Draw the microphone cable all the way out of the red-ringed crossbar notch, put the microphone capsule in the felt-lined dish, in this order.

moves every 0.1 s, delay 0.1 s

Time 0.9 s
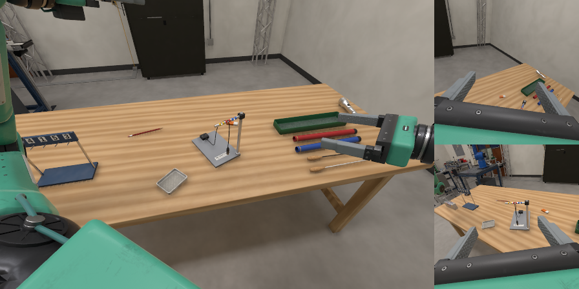C542 R560567333427526563565499576110e618624242 L449511369552519584585500447110e370578326

L520535515494493502460
L523542515493492502476e501497501
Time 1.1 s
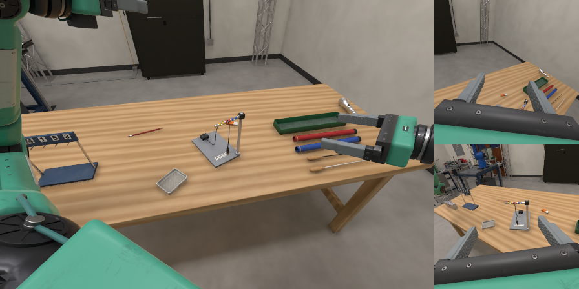C542 R560567333427526563565499576110e618624242 L452516372548522585587500451070e370578326

L523544512493492502500e506501506
L522545508493492503500e513507512
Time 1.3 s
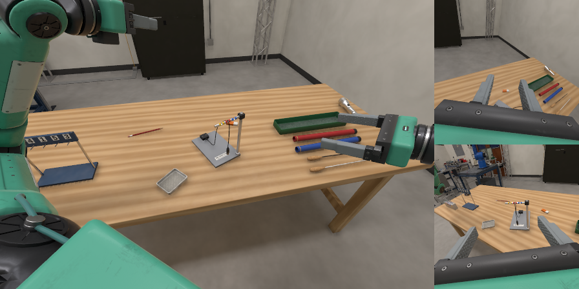C542 R560567333427526563565499576110e618624242 L457526376542528586590499456046e370577326

L522545505494492503500e517512515
L522546502494493502500e523518516
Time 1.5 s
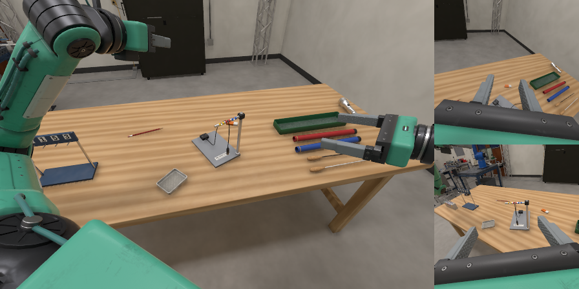C542 R560567333427526563565499576110e618624242 L462536378536533587593498462046e372579328

L522546499494493502500
L522546497494494502500
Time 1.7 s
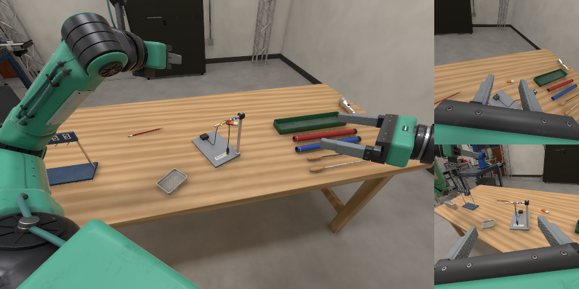C542 R560567333427526563565499576110e618624242 L467547379531538587595498467046e376582331

L521546496495494502500
L520547494495494501500
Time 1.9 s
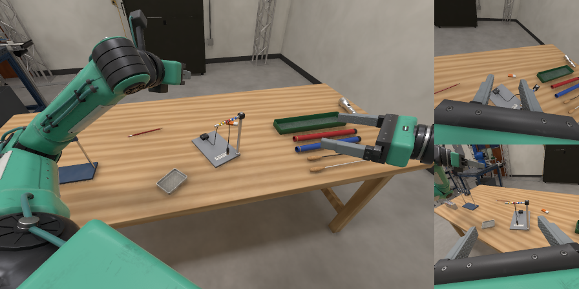C542 R560567333427526563565499576110e618624242 L472557379526542587596498472046e381587334

L521547493495495501500e525529506
L521546493496495502500
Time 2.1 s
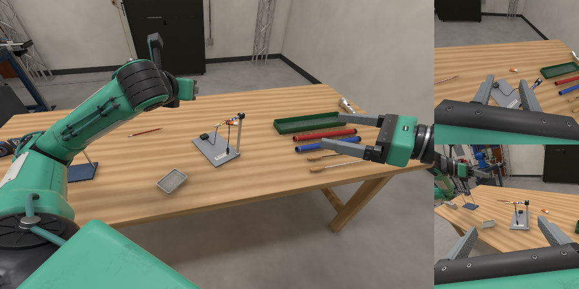C542 R560567333427526563565499576110e618624242 L476568378521546586597498477046e386592335

L521547493496496502500
L521546494496496501500
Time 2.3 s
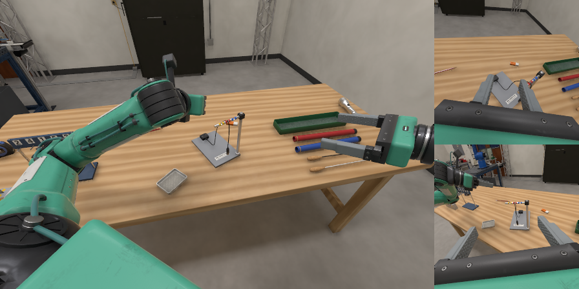C542 R560567333427526563565499576110e618624242 L481578377518549586598499481046e391598336

L521547495497496501500
L521547497498497501500
